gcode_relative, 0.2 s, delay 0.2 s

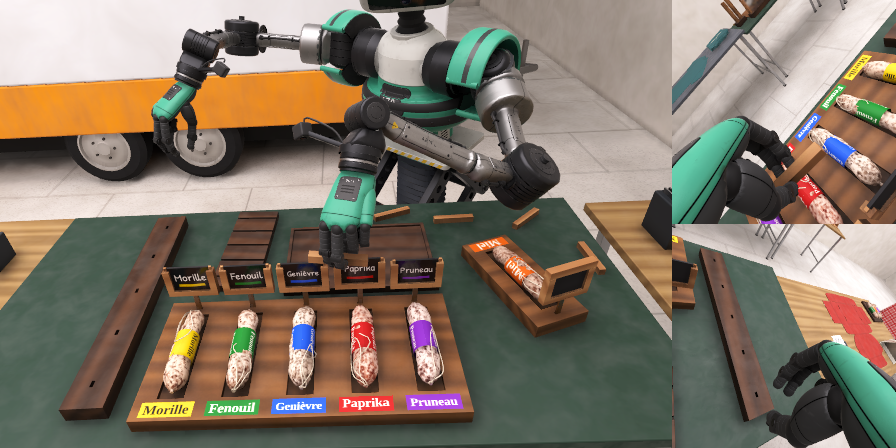R 581 -228 1048, 0 -1 -100, 100 -2 0, 24, tips 15 27 124, 23 67 126, 6 66 125, -10 40 66, -22 39 60. L 600 286 1019, 1 -1 -100, -90 -43 -1, 9, tips 14 -34 123, 23 -60 124, 5 -56 126, -11 -43 56, -22 -42 51. Base. Camera 996 704 1485, -56 -60 -57, -70 71 -5

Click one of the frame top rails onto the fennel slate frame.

T1 G91 G1 X0.0 Y0.0 Z0.0 A0.0 B0.0 C0.0 S24.0
T2 G91 G1 X17.5 Y-41.7 Z-7.2 A-0.1 B0.2 C4.9 S0.0
